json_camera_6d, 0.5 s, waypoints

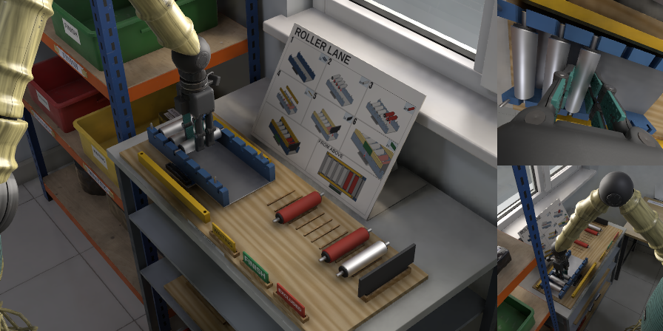R -117 -68 1780, 4 78 63, 61 48 -63, 29. Camera 1128, -5 -78 -63
{"arm": {"position": [-0.117, -0.068, 1.780], "rotation": [0.791, -0.411, 0.454, 0.611, 0.479, -0.630], "gripper": 0.029}}

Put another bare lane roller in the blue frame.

{"arm": {"position": [-0.117, -0.063, 1.785], "rotation": [0.790, -0.413, 0.453, 0.611, 0.479, -0.630], "gripper": 0.019}}
